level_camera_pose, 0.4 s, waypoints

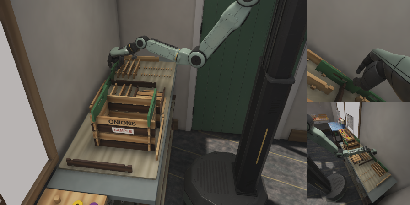R -258 794 1496, -31 94 14, -93 -33 17, 6, tips 19 38 149, 21 74 150, 8 53 90, -13 48 80. Base. Camera 948, 0 58 81, 100 1 0
R436699624469594514407467517006t500500500i500500500m500500500r500500500 B500500500

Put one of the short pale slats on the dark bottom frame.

R453710655476591535406469516006m500500499
